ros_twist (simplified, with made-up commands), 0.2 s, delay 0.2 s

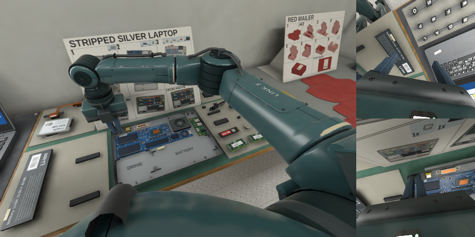R 466 66 33, 0 0 -100, 1 -100 0, 7. L 369 368 110, 0 0 -100, 60 80 0, 92. Base. Head -20 46. Camera 105 -27 401, 66 -24 -72, -34 -94 0

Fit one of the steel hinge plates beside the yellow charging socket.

right_twist: {linear: {x: 0.000, y: 0.001, z: 0.007}, angular: {x: 0.00, y: -0.01, z: 0.04}}
right_gripper: {position: 0.017}
left_twist: {linear: {x: 0.000, y: 0.000, z: 0.000}, angular: {x: 0.00, y: 0.00, z: 0.00}}
left_gripper: {position: 0.092}
cmd_vel: {linear: {x: 0.000, y: 0.000}, angular: {z: 0.00}}
head: {pan: 0.00, tilt: 0.00}
